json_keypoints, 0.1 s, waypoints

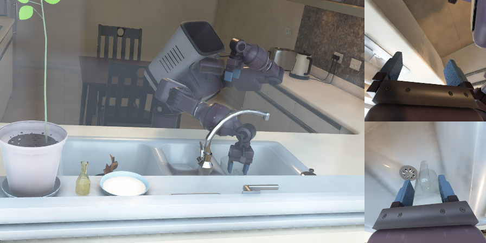R 745 -580 150, -2 -1 -100, -83 -55 2, 56. L 452 -81 411, 0 0 -100, 0 100 0, 94. Camera 1223 -2114 919, -42 84 -35, 86 49 14
{"right": {"points": [747.2, -578.9, 270.2, 776.6, -559.3, 149.4, 713.2, -601.2, 151.0]}, "left": {"points": [451.5, -81.1, 530.6, 451.5, -24.4, 410.5, 451.5, -138.4, 410.8]}}

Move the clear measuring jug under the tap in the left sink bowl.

{"right": {"points": [746.1, -579.0, 235.1, 775.7, -559.7, 114.3, 712.4, -601.8, 116.0]}, "left": {"points": [452.1, -81.2, 531.3, 452.2, -24.3, 411.2, 452.2, -138.3, 411.3]}}
